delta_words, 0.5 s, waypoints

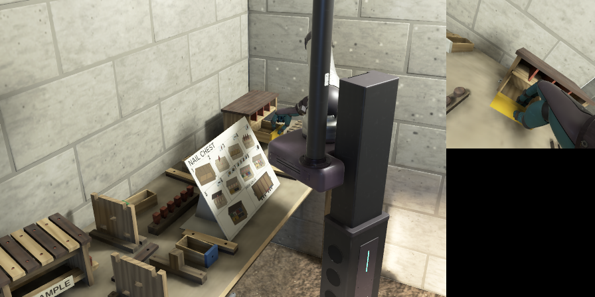R 214 844 1953, -32 94 4, -83 -31 46, 5, tips 15 36 124, 22 56 126, 7 56 125, -10 43 56, -22 42 51. Base. Camera 930, -1 43 90, 100 3 0

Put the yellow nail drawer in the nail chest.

R left 18 up 5 away 13 tipnear 2 tipright 3 close 5t501519493i498486495m499492496r500500500l500500500 B500500500
